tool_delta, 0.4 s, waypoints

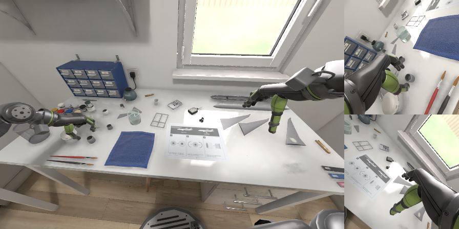R 276 251 270, 0 100 0, -15 0 99, 96, tips 15 -12 123, 21 106 124, 4 106 125, -13 107 122, -28 104 102. L -410 431 340, -1 100 0, -57 -1 -82, 48, tips 15 -15 124, 24 -78 125, 6 -79 125, -10 -40 66, -22 -39 59. Base. Camera 500, 0 68 74, 100 0 0

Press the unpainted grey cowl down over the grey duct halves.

R500500500 L500499546500500500501t500500500i500500500m500500500r500500500l501500499 B500500500
